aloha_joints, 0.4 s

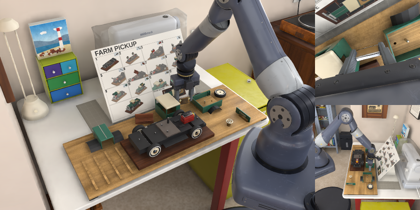R joints 33 52 88 0 40 13, 451 -252 62, 0 0 -100, -71 -70 0, 51. Torso joints 534. Camera 149 732 822, 31 -73 -61, -92 -39 0
[0.571, 0.909, 1.530, -0.004, 0.698, 0.222, 0.47, 0.534]

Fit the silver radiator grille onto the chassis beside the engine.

[0.559, 0.755, 1.588, -0.003, 0.792, 0.027, 0.36, 0.534]
